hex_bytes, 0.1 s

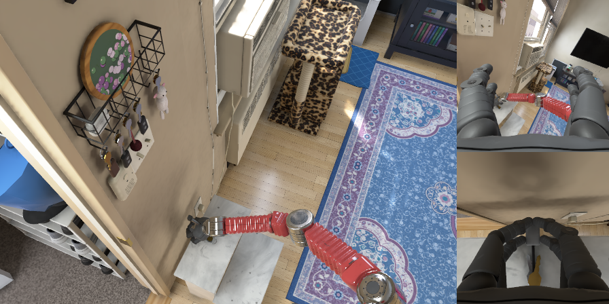R -147 1612 545, -50 84 22, 40 0 91, 0, tips 18 -6 146, 18 7 145, -18 20 147, -18 -21 147. L 75 887 114, -1 7 100, 95 -30 3, 126, tips 18 74 147, 18 -74 147, -18 -74 147, -18 74 147. Camera 2138, 0 86 50, 100 -1 0

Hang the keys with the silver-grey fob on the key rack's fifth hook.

84B80476C800800800FFF800800800800800800800800800800800800800800800800800800000800800800800800800800800800800800800
